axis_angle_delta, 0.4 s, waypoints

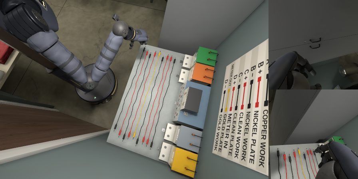R 488 -315 294, 0 0 -100, 100 0 0, 72, tips 15 -12 123, 15 106 124, 6 44 74, -10 40 66, -21 39 60. L 526 211 415, 53 62 -57, -76 64 0, 11, tips 15 -28 125, 16 -64 125, 6 -44 74, -10 -40 66, -21 -39 60. Base. Camera 258 -733 975, 8 25 -97, 87 -49 -5

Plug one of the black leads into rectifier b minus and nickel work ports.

right position: 0.1 0.0 0.0; gripper: 7.1; thumb: 0.0 0.0 0.0; index: 0.0 0.0 0.0; middle: 0.0 0.0 0.0; ring: 0.0 0.0 0.0; little: 0.0 0.0 0.0
left position: 0.1 -0.1 0.0; rotation: -0.23 0.35 0.91 0.3; gripper: 1.0; thumb: 0.0 0.0 0.0; index: 0.0 0.0 0.0; middle: 0.0 0.0 -0.1; ring: 0.0 0.0 0.0; little: 0.0 0.0 -0.1
base: 4.6 -0.5 -12.2
